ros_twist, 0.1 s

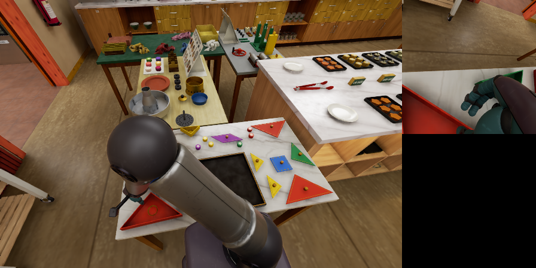R 307 375 75, -14 -15 -98, 65 73 -21, 23, tips 15 28 124, 24 66 125, 6 66 125, -10 40 66, -22 39 59. Base. Camera 18 144 825, 64 -10 -76, -16 -99 0

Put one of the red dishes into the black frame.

twist: {linear: {x: -0.001, y: 0.000, z: -0.059}, angular: {x: 0.00, y: 0.00, z: 0.00}}
gripper: {position: 0.017}
thumb: {thumb_x: 0.000, thumb_y: 0.050, thumb_z: 0.000}
index: {index_x: -0.001, index_y: -0.045, index_z: 0.008}
middle: {middle_x: 0.000, middle_y: -0.052, middle_z: -0.001}
ring: {ring_x: 0.000, ring_y: 0.000, ring_z: 0.000}
little: {little_x: 0.000, little_y: 0.000, little_z: 0.000}
cmd_vel: {linear: {x: 0.000, y: 0.000}, angular: {z: 0.00}}
